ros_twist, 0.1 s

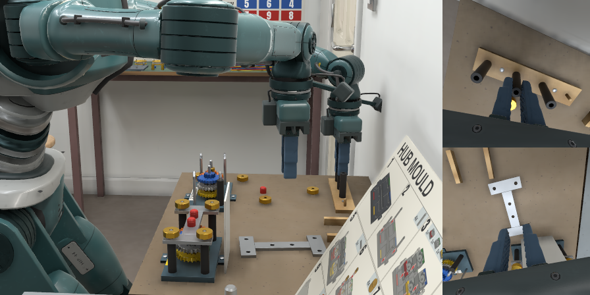R 428 -189 151, 0 0 -100, -5 -100 0, 20. L 591 89 55, 0 0 -100, 2 -100 0, 13. Base. Camera 248 -1188 485, 6 96 -28, 100 -7 -1

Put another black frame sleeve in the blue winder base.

right_twist: {linear: {x: 0.000, y: 0.000, z: 0.000}, angular: {x: 0.00, y: 0.00, z: 0.00}}
right_gripper: {position: 0.020}
left_twist: {linear: {x: 0.001, y: -0.002, z: 0.068}, angular: {x: 0.00, y: 0.00, z: 0.00}}
left_gripper: {position: 0.000}
cmd_vel: {linear: {x: 0.000, y: 0.000}, angular: {z: 0.00}}
